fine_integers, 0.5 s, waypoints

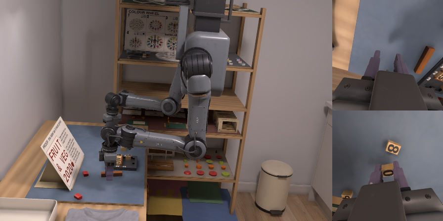R 447 -286 58, 0 0 -100, 79 61 0, 27. L 377 232 87, 0 0 -100, 27 -96 0, 34. Base. Camera 158 1669 920, -1 -94 -33, -100 -2 8
44722,-28554,5834,13871,28145,48,2685,37670,23238,8728,31115,4303,29,3400,0,0,0

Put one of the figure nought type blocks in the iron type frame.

35982,-10972,7625,20655,23712,-46,1877,37624,23246,8719,31115,4303,23,3400,-16,15,0
